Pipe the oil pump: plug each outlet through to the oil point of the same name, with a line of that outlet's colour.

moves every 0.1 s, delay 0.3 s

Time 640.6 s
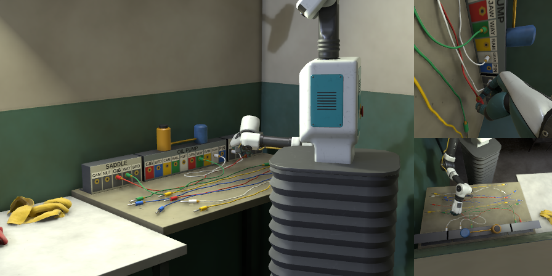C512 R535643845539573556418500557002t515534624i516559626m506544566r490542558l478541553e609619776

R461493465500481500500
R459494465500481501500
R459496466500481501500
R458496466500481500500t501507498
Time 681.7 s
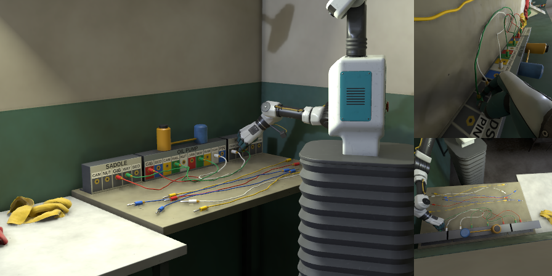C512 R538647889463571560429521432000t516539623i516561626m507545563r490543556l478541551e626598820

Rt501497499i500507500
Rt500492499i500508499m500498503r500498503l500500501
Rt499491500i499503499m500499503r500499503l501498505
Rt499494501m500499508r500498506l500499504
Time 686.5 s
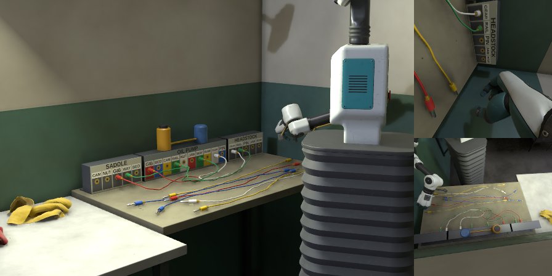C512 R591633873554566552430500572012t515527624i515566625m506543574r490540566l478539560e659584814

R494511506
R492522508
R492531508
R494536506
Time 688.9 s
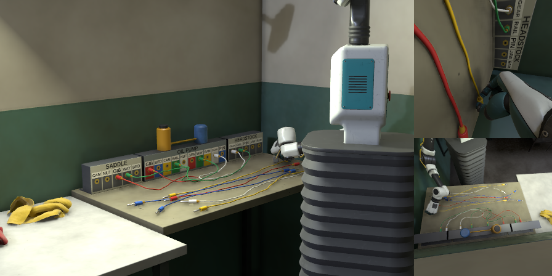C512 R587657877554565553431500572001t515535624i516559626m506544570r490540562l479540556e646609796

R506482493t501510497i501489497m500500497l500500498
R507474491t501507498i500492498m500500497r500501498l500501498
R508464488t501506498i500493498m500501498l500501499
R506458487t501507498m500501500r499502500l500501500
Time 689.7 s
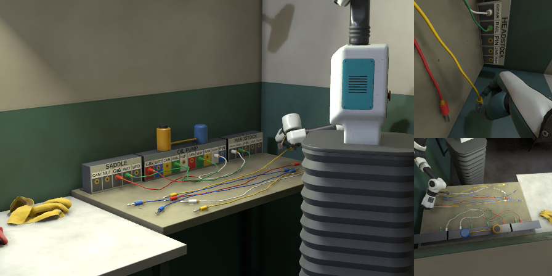C512 R591640871554566553431500572002t515534624i516559626m507545565r490541558l479541552e657597805

R499498499
Rm500500502r500500501l500500501
R500500499r500499501
R499504499e500504501
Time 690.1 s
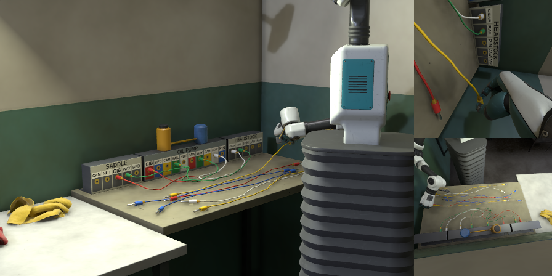C512 R589635870555566552431500572002t515534624i516559626m507544565r490542558l478541553e657593808

R499512499e500511502
R499519499e500515504
R499518499e501514506
R499512499e501508506
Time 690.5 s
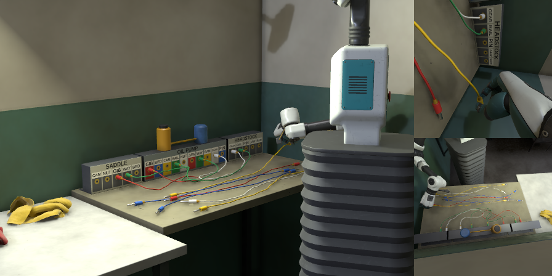C512 R589638870555566552431500572002t515534624i516559626m507544566r490542559l478541553e657596808

R499503499e501501504
hold
hold
hold
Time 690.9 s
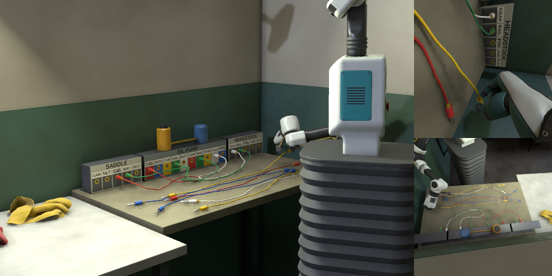C512 R589645870555566552431500572002t515534624i516559626m507544566r490542559l478541553e657601810

hold
R488499500
R475500501
R462501507
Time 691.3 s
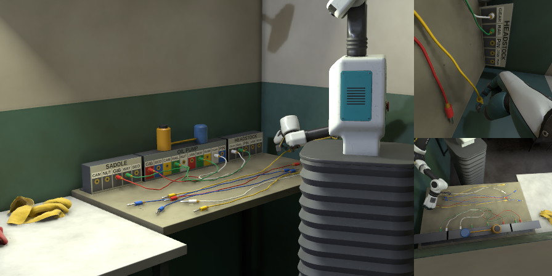C512 R589644870555566552431500572002t515534624i516559626m507544566r490542559l478541553e657601809

R456500514500498499500
R466500515499492498500
R482500512498486498500t501509498i501492498
R495499510498482497500t501510497i501490497m500500499r500501499l501500499
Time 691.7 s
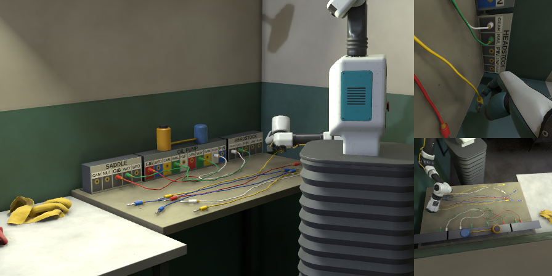C512 R575645874555566552431501572002t515534624i516559626m507544566r490542559l478541553e639617801

R499498508498481497500t502511497i502489497m500500498r500501498
R499499507498481497500t501512496i502487496m500500497l500501498
R498499506498481497500t501510497i502489497r500501498
R498499506498481496500t501507498i501493498
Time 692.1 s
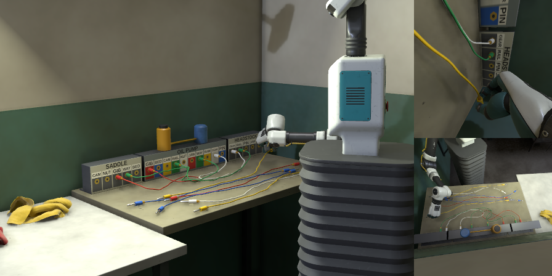C512 R570645879546565560418506556002t515535624i515559626m507544566r490542559l478541553e639614803

R499499507498481496500m500500501r500500501l501499501
R500499507498482496500t501506498m500500502
R500499507499482496500t500507498i501491497
R500499508499481495500t500509497i501490497
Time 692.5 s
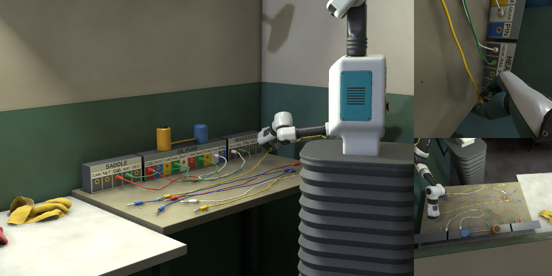C512 R568645883529565570405513528002t516535624i516560627m507544564r490543557l478542552e651600813

R501499508499482495500t500508498i501492498
R501499508500482496500t500507498i501493498
R501499508500482496500l500500501
R502499510500482496500m500500501r500499501
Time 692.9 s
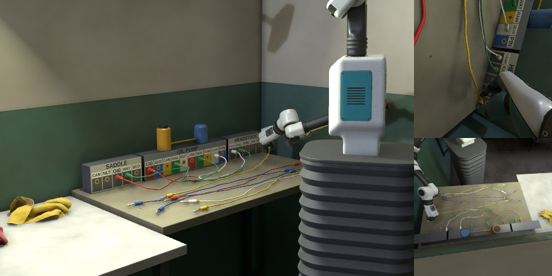C512 R568646886514564575402520501002t515535624i515559626m507544565r490542558l479541553e654584821

R503499510501481496500
R503499509501482496500
R503499509501484496500
R502498508501487497500
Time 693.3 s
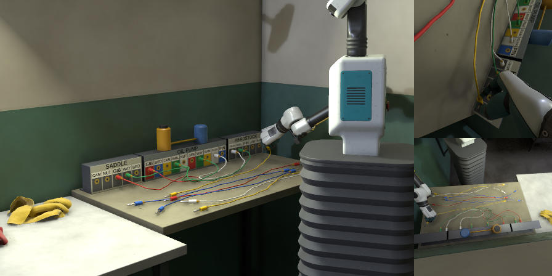C512 R568646891497563577407526475002t515535624i515560626m507544566r490542559l478541553e653571826

R502498506501490497500
R502498505501491497500
R503498505502491498500
R503498506502491498500
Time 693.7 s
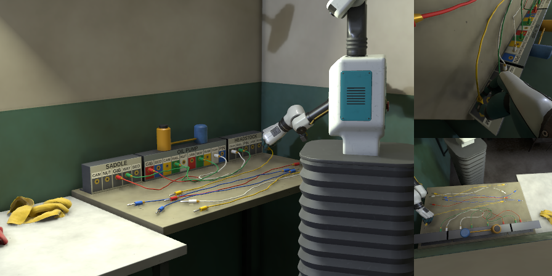C512 R568647895485563576415531457002t515535624i515560626m507544566r490542559l478541554e650568827

R504499507501491497500
R502499506501490497500
R502499507501490498500
R501499507501491498500
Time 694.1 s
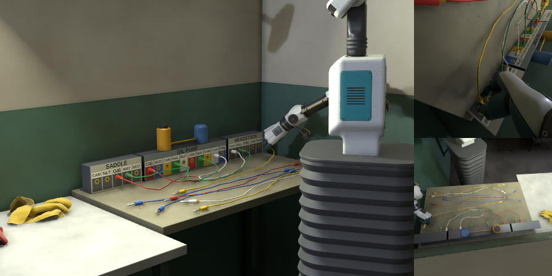C512 R569647899477562575422535447002t515535624i515560626m507544566r490542559l478541554e649569828

R501499505501493499500
R501499503501496499500
hold
hold
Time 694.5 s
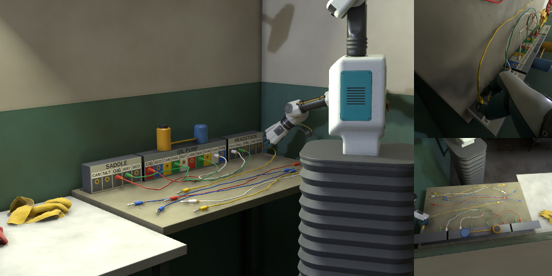C512 R569647902469562573430537439002t515535624i515560626m507544566r490542559l478541554e647574827

R500498498
hold
R500498498500499500500
hold
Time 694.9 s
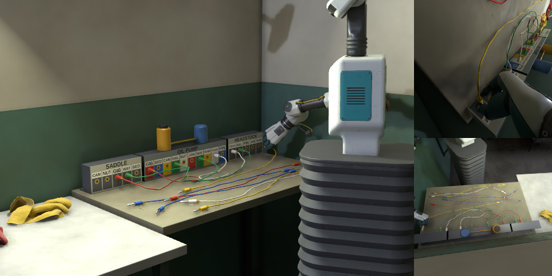C512 R569648903468561572431538438002t515535624i515560626m507544566r490542559l478541554e646577826

hold
R500498499503497495500
R499497500505494490500
R498497501504495492500
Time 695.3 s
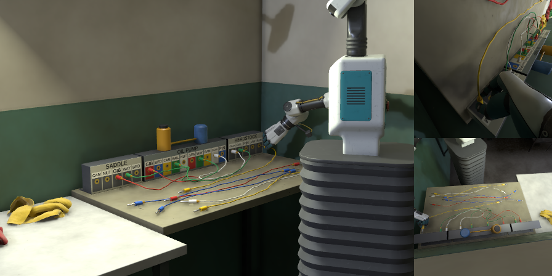C512 R569648903467561572432538437002t515535624i515560626m507544566r490542559l478541554e646577826

R498497502
R497498502
R497498502
R497498501
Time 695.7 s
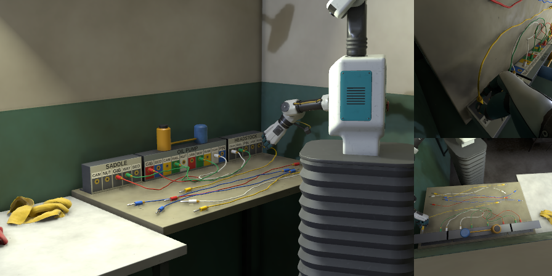C512 R568647904469561573440547435002t515535624i515560626m507544566r490542559l478541554e643582825

R498498501
R498498500
hold
hold
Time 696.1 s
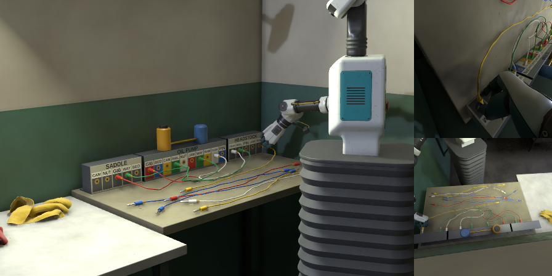C512 R567648906469561573440547435002t515535624i515560626m507544566r490542559l478541554e641584825

hold
Rt500511496i502487496m500499501
Rt501518494i504481493m499500500
R500497499t501522491i504477490m500500498r500501499l500500499
R500497500r500501498l500501498
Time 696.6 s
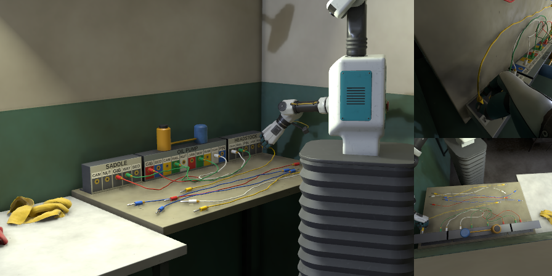C512 R567648906469561573440547435001t515535624i515560626m507544566r490542559l478541554e640585825

R498497502i500477490m500500497
R496498503t503525490i497473487m500501498r500501498
R494499504t504528487i496469484
R493499506500499500500t506531484i499464480l500500499
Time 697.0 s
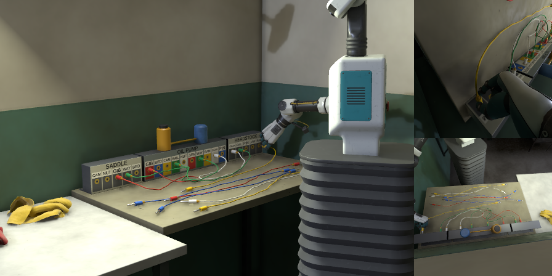C512 R567647907469561573440547436000t515537623i526558627m507544564r490542557l478542552e638586825

R492497508500499500500t508535481i506460477
R493495507t509539477i509458473
R494495506t508540476i509456471
R495495505501499500500
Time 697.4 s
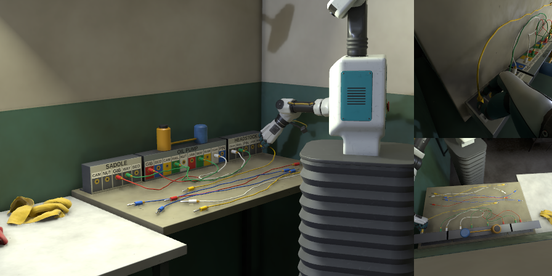C512 R565647909468562572441546434000t515538623i516559626m507545563r490543556l478542551e632589824

R495495505t508539477i510455471
R495495504501500500500
R494496504t507536478i510453470
R494496505
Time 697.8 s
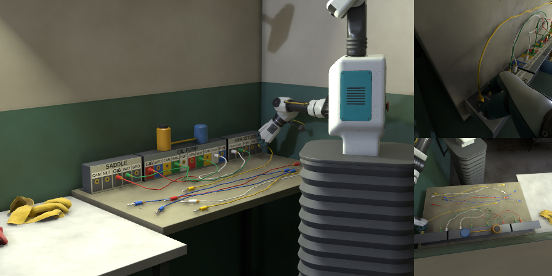C512 R563647911468562571442546433000t516540622i516562626m507545563r490543556l478542551e626590824

R494496505t505536478
R494496504
hold
hold
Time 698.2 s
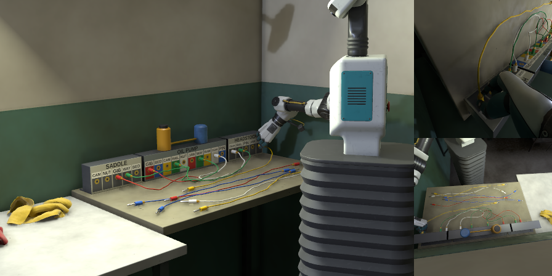C512 R563647912468563571442546433000t517541622i516563626m507545563r490543556l478542551e623590824

R497497500502502502500
R499499496
R500499495
R499499495501501501500t505529485i507462481
Rt502511496i502486496
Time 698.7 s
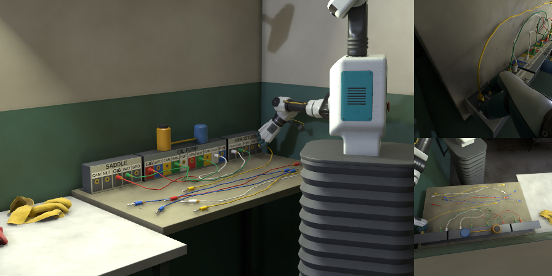C512 R563647911469562572441547434000t515541622i516562626m507545563r490543556l478542551e626590824

R498498497t501500500i500502500
Rt501499499i500505500
Rt501497499i500507500
Rt500492500i499506499m500498503r500498503l501499504
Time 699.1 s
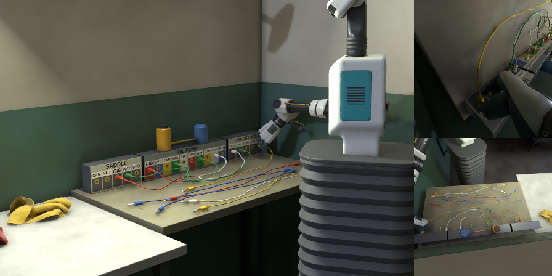C512 R563648911469561573440547435001t515538623i516562626m507545563r490543556l478542551e629590824

Rt500491501i499501500m500499503r500499503l500499503
Rt500492501m500498508r500498507l501498506
Rt500497501i500498500m500499507r500500504l500499503
R501497498m500500505r500500504l500500503
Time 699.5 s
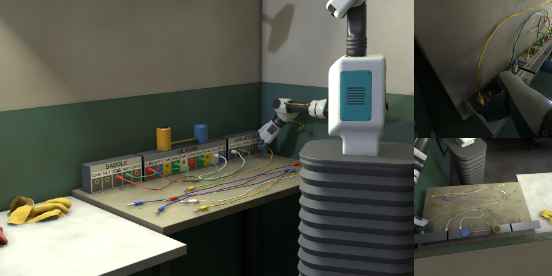C512 R563648911469561573440547435010t515531623i515568626m507544565r490542559l478541553e629590824

R502497498i500499499m500501504r500500502l500500502
Rm500500502
R501497498i500499500m499500502r500500502
Rr500500502l501500501
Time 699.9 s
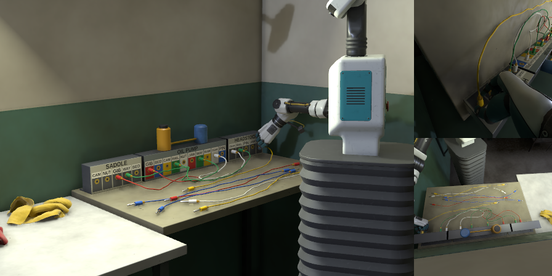C512 R563648911469561573440547435012t515528624i515567625m507543572r490541564l478540557e629590824

Rr500499501
R500496495500502500500r500499501
R499493489500504501500l500499501
R499491484499508501500
R499490481497513502500
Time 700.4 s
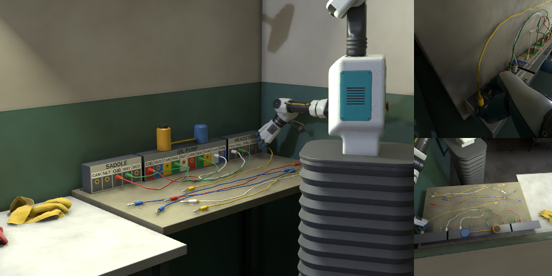C512 R563647910470561573439547436011t515528624i515566626m506543573r490540566l479540559e630590824

R498491479497517503500
R498492479497518504500
R498493480497518504500
R499494482497518504500
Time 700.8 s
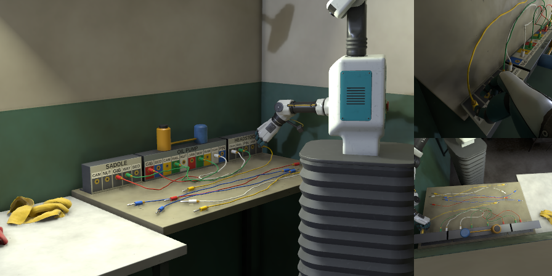C512 R563644904481562576428544446011t515528624i515566626m506543574r490540566l479539560e641586824

R499495482497518505500
R499495482497518505500
R500495482498518504500
R500496482498518504500
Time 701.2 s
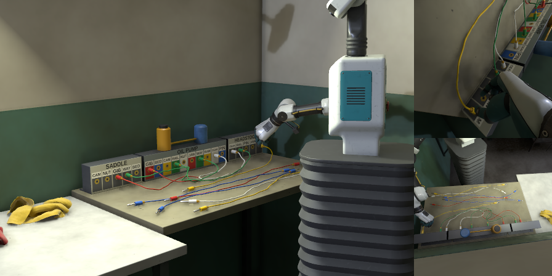C512 R562642897496565576415538463011t515528624i515566626m506543574r490540566l479539560e646584824

R501496483499518505500
R501496483499518505500
R501496483499518505500
R500496483500518504500
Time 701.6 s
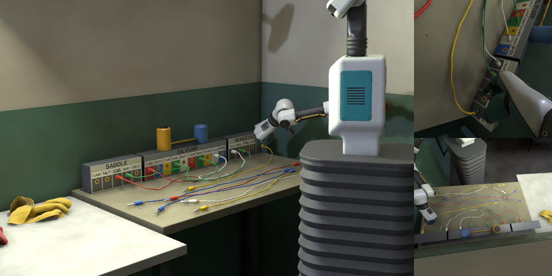C512 R563641889513567573405530489011t515528624i515566626m506543574r490540566l479539560e649585822

R500496484500518504500
R501497483500518505500
R502497483501518505500
R502497483501518504500
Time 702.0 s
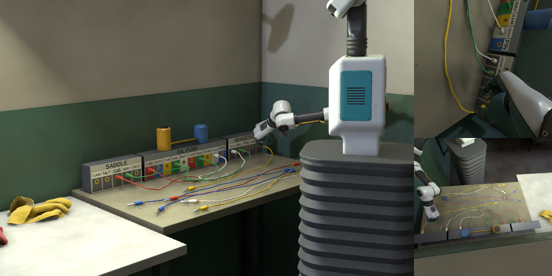C512 R564640882527569567404524514011t515528624i515566626m506543574r490540566l479539560e647594818

R502497483501517504500
R501498482501517504500
R502498482502518504500
R503498482502518503500
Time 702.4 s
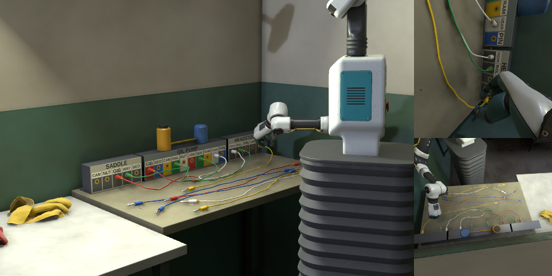C512 R565640875538571559409517539011t515528624i515566626m506543574r490540566l479539560e643605811

R503498481502517503500
R503498480503517503500
R504498479503518503500
R505499478503518503500
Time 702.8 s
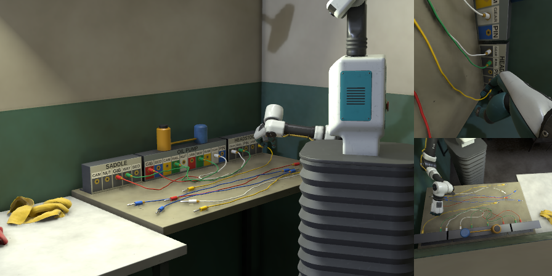C512 R567639867549572549422510562011t515528624i515566626m506543574r490540566l479539560e636616802

R505499475503517503500
R506499472503517503500
R509500465503513502500
R513502456502507501500
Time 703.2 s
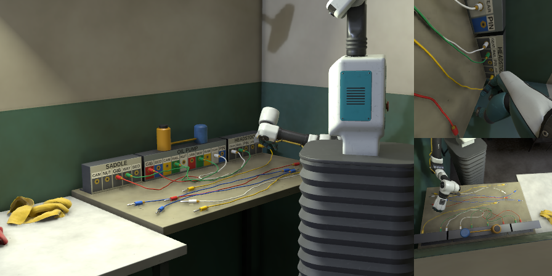C512 R569639857556573539440503580011t515528624i515566626m506543574r490540566l479539560e628624792

R516503451
R519505450500501499500
R519508461
R516510480
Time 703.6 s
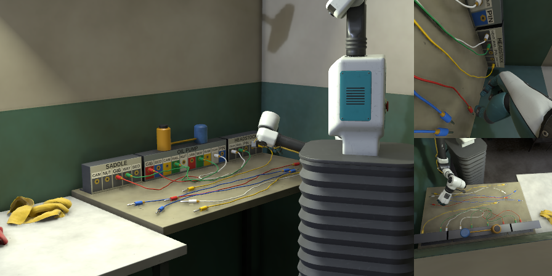C512 R574641839559573534451499587011t515528624i515566626m506543574r490540566l479539560e627631777

R511508494
R505504499
hold
R499499499
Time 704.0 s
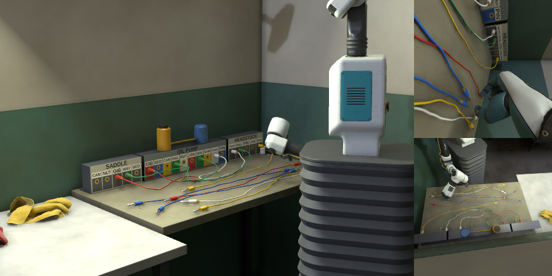C512 R581645829560573534451500587011t515528624i515566626m506543574r490540566l479539560e634634766

hold
hold
hold
R498500500
